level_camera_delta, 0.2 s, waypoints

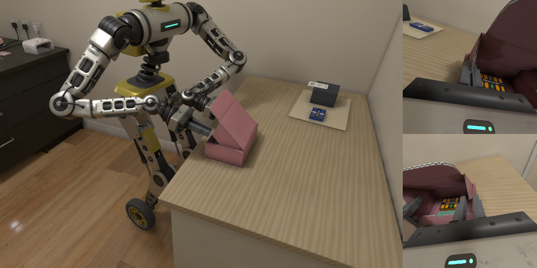R 32 489 742, 91 30 -29, -30 -4 -95, 16. L 150 517 894, 92 18 -35, -34 -6 -94, 2. Base. Camera 600, 1 56 83, 100 -2 0

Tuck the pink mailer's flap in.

R506450457484453549500 L501502500501500501498 B500500500
